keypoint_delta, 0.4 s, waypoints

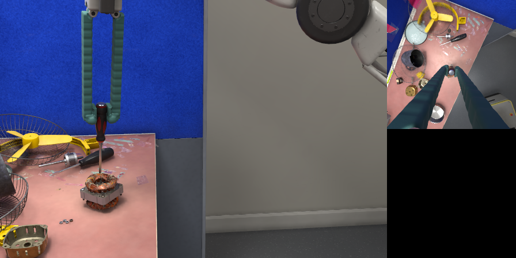R -237 371 1075, -10 99 5, 92 8 38, 25. Camera 1363, 0 36 93, 100 0 0

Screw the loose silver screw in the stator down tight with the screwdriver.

R500502501529502499471496498
